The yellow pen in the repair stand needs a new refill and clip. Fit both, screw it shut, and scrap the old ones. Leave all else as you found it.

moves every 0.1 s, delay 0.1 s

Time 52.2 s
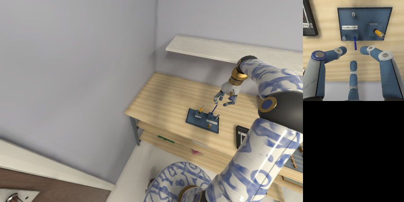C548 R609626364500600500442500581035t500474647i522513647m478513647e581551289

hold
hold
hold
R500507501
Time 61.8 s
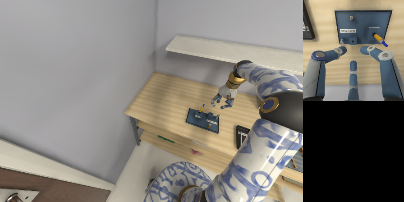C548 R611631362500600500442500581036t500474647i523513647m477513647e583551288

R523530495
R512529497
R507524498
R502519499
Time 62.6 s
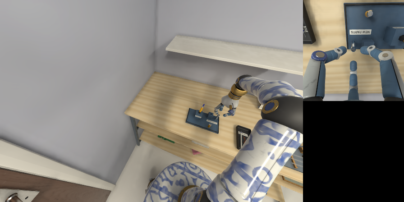C548 R619647360500600500442500581036t500474647i523513647m477513647e588556290

hold
R500506500t500506500i495497500m505497500
R501513500
R501515501t500506499i494497499m505497499
R501513501t500506499i494497499m506497499
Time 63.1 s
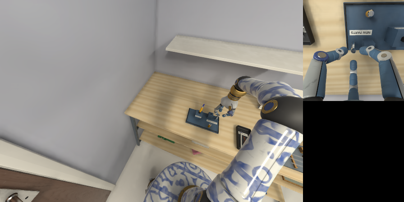C548 R619651360500600500442500581027t500479647i519511647m481511647e589558291

R500510500t500506500i495497500m505497500
R500508500i496497500m504498500
R500504500t500505500i496497500m504498500
Rt500505500i495497500m505497500
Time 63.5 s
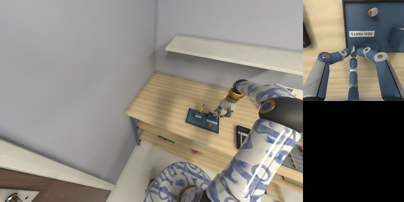C548 R619655360500600500442500581015t500485647i513508647m486508647e590559292

Rt500503500i495497500
Ri498499499m501499499
Rt500505497i494497496m505497496
R500499500t500507496i492496494m508496495
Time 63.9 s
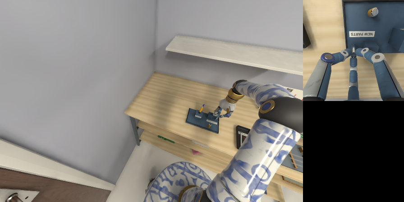C548 R619655360500600500442500581011t500487648i512507648m488507647e590559292

R500495500i492496495m507496496
R500490500
R501485501t500505498i493496497
R501482500t500504498i494497497m506496497
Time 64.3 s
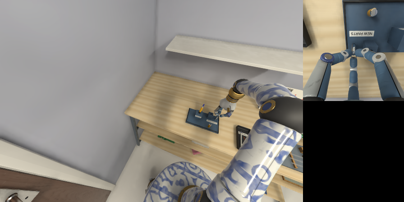C548 R619652360500600500442500581009t500488646i511506646m488507646e589558291

R500476500t500503499i495498498m505497498
R497471501
R487466503t500504498
R476464504
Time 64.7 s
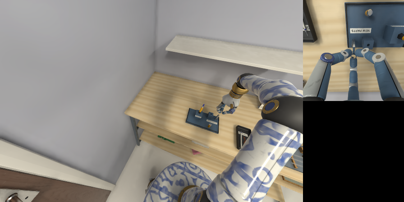C548 R618642361500600500442500581010t500488647i511506646m488507647e586554289

R466466506
R460472507
R460479507
R463486507
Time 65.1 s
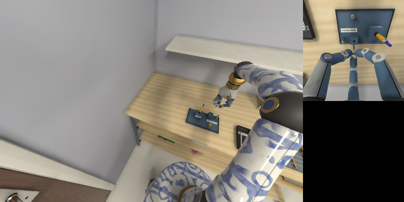C548 R604628363500600501442500581010t500488646i511507646m488507647e578549287

R468493506
R475498504
R483504503
R490507502
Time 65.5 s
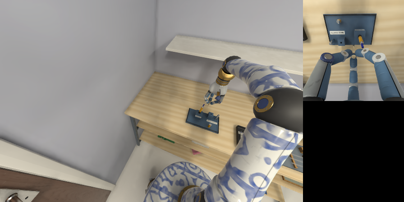C548 R591626365500600500442500581010t500488646i511507646m488507647e574547288

R496506501
R499502500
Rm506496497
R500500500
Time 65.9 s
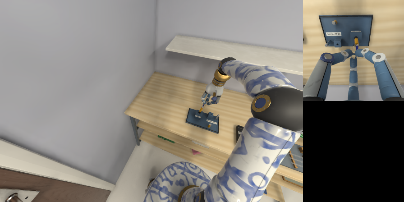C548 R589628366500600500442500581010t500488646i511507646m488507647e574547288

hold
R498501500
R496502500
R495503499
R495503499
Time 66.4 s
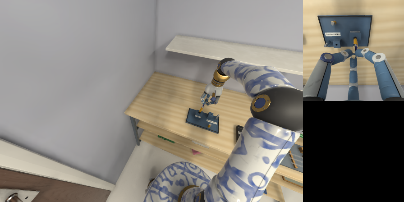C548 R588629365500600500442500581010t500488646i511507646m488507647e573547288

R496504499
R497504500
R498505500
R499505500
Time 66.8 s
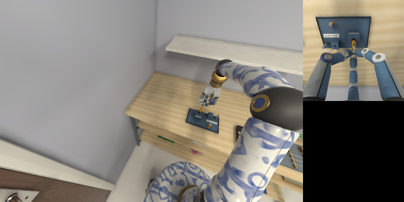C548 R587631365500600500442500581010t500488646i511507646m488507647e573547288

R500506500
R500506500
R500506500
R500505500
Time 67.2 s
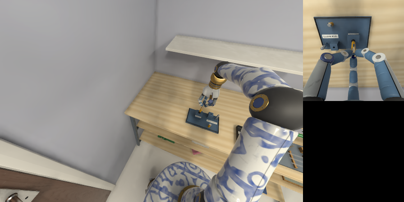C548 R587633365500600500442500581010t500488646i511507646m488507647e573548289

R500505500i496498498m507497496
R500506499
R500506499
R501505500
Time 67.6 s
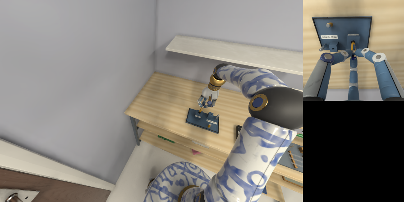C548 R587636365500600500442500581010t500488646i512507647m489507646e573548289

R500505500
R500506500
R500506500
R500505500
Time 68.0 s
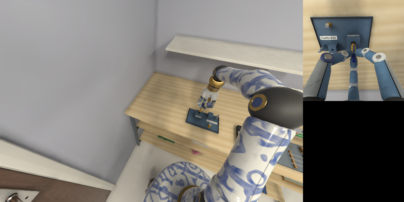C548 R587638365500600500442500581010t500488646i512507647m489507646e574549290

R500505500
R500505500
hold
R500499500
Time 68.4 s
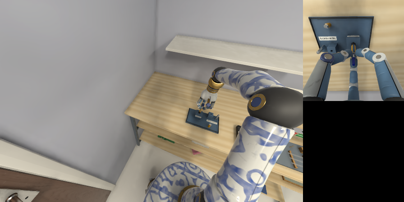C548 R587640366500600500442500581010t500488646i512507647m489507646e574549290

Ri494497497m506496497
hold
hold
Ri494498498
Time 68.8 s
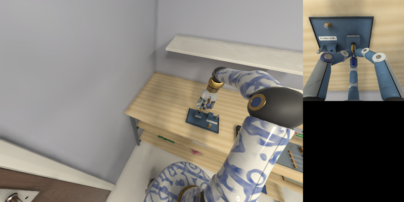C548 R587639366500600500442500581010t500488646i512507646m489507646e574549290

hold
Rt500503499i496498499m504497498
Rt500501499i499499499m501499499
R500499499t500499500i500500499m499500500
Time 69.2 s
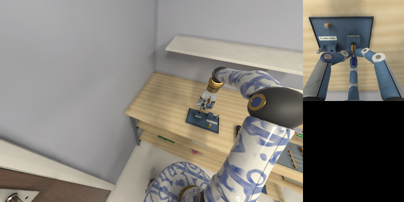C548 R587639366500600500442500581010t500488646i512507647m488507646e574549290

Rt500499500i501501500m499501500
Rt500498500i502501500m499501500
R500499500t500497500i503501500m498501500
R500497500t500493500i505503500m495503500
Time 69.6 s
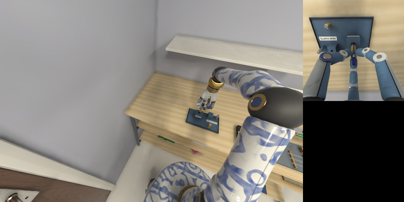C548 R587639365500600500442500581015t500485646i514508647m487508646e574549290

R500493500t500489500i509505500m491505500
R500488500
R501483500
R502480499t500498500
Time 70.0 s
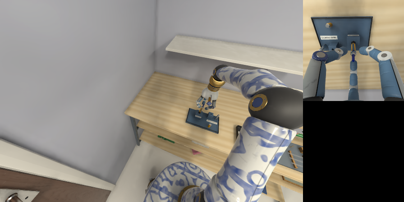C548 R587634365500600500442500581034t500475646i522512647m478513646e573548289

R505479493
R510481485
R518491471
R525507463
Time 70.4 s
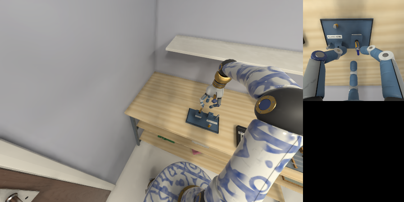C548 R591628359500600501442499581036t500474646i523513647m478513646e573544282

R525524463
R519536470
R513542480
R508542488
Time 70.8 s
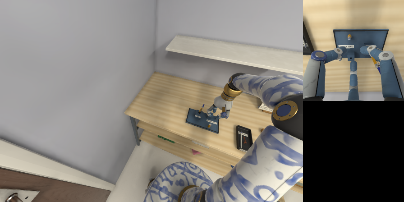C548 R600641347500600501442500581036t500474647i523513647m478513646e576542278

R503536494
R500529497
R500521499
R500515500
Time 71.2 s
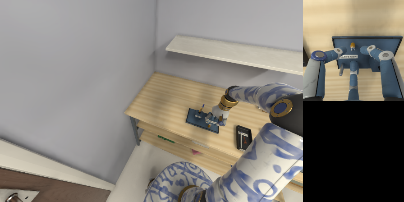C548 R600654345500600500442500581036t500474647i523513647m478513646e579546282

R500508500
hold
hold
R500500500i499500500
R501505500t500505500i495498500m504497500
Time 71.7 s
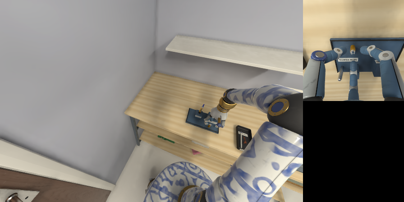C548 R600656345500600500442500581036t500474647i523513647m478513646e579546282

R501511500
R501513500t500505500i495497500
R501511500t500505500i495497500m504498500
R501509500t500505500i495497500m504498500
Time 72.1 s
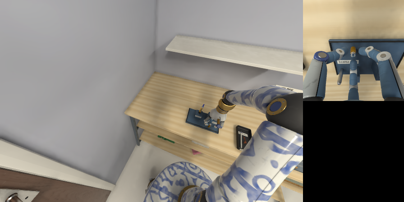C548 R601660345500600500442500581026t500480647i518510647m481511646e581548284

R500507500t500505500i495497500m504498500
Rt500505500i495497500m504498500
Rt500505500i495497500m504498500
Rt500505500i495497499m504498500
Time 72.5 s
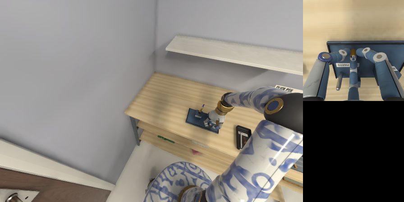C548 R601663345500600500442500581014t500486647i512507647m486508647e581549285

Rt500501500i499499499m504497500
Rt500503498i495497497m504498498
Rt500506496i491494495m508495495
R501497500t500508496i489494494m509495494
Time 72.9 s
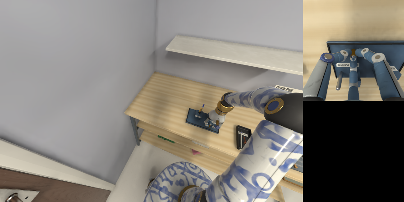C548 R601663345500600500442500581010t500487646i510506647m487507647e581549285

R501493500t500506497i492495496m507496496
R500490500
R499488500500498500500
R500485500500489500500
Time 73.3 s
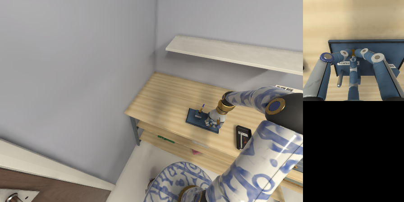C548 R601660345500600500442500581010t500488646i510506647m487507646e580547284

R500482500500478500500
R499479502500465501500
R498475504500455501500
R497470507500450500500t500507497i491495495m509495496
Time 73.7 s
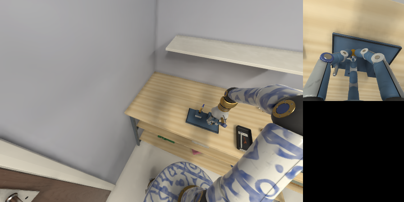C548 R601652346500600500416499554010t500488646i510506647m487507646e581545279

R494466509500449500500t500508496i490494494m510494494
R492464512500449500500i489494494
R492463514500448500500
R491464515500449500500
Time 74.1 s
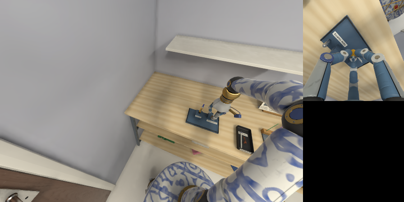C548 R598637350500600500401500483009t500488646i510506647m488507646e581544276

R490465516500449501500
R488472519500449501500
R487479522500448500500
R486489522500448500500
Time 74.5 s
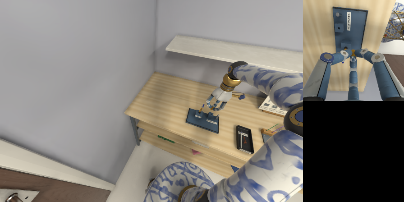C548 R593624357500600500439500421009t500488646i510506646m487507646e584546279

R487497519500451500500e516517514
R489502516500459500500e532527512
R492504513500470501500e543538511
R496505509501484501500e533531508
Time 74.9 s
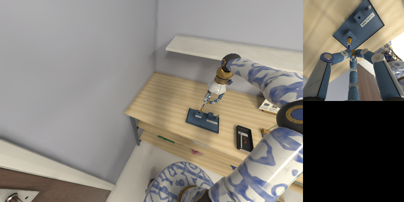C548 R588623364501600499498499400009t500488646i510506646m487507646e595557284

R498507505e515516504
R498505501
R499503500500500500500
hold
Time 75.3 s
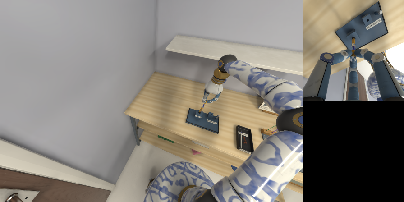C548 R588625366500600500508500400009t500488646i509506646m487507646e599561285

hold
hold
R500502499
R500504499
R500506499
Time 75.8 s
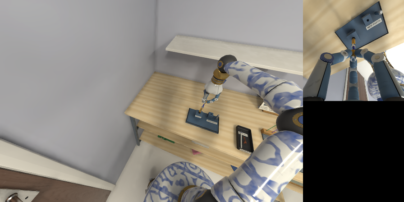C548 R587626366500600500508500400009t500488646i509506646m487507646e599561285

R500506499
R500506499
R500505499
R500506500i490493494m511495494
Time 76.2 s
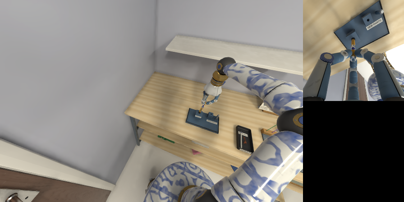C548 R587629365500600500508500400009t500488646i509506646m487507646e600562285

R500506500
R500506500
R500505500
R500505500
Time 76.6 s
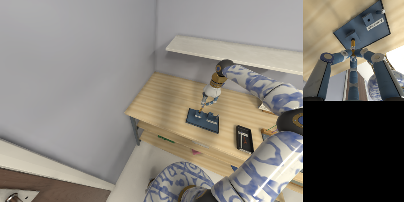C548 R587631365500600500508500400009t500488646i510505646m488507646e600562285

R500506500
R500506500
R500505500
R500500500
